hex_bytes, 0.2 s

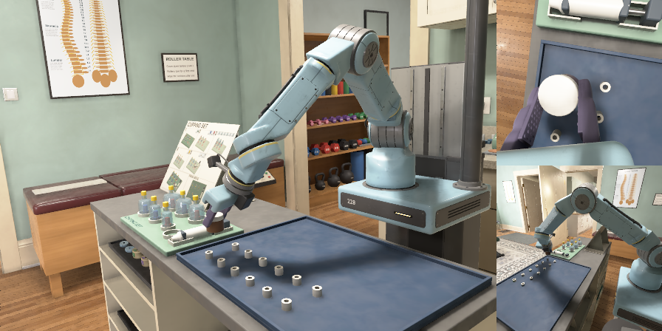R -79 273 866, -47 82 33, 58 0 82, 39. Base. Camera 373, -1 18 98, 100 6 0

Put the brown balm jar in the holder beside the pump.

A0C8799648008008008A4800800800
